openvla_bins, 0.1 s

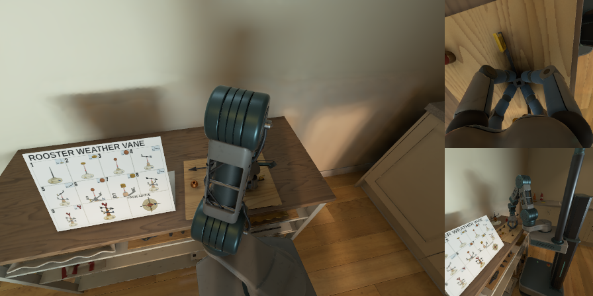R 88 145 803, 0 66 75, -76 49 -43, 22, tips 0 -21 155, 20 0 156, 0 20 156, -20 0 156. Base. Head -13 48. Camera 723, 0 -67 -75

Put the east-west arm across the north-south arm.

128 126 126 128 128 128 11 128 128 128 128 128 128 128 128 128 128 128 128 128 128 128 128 128
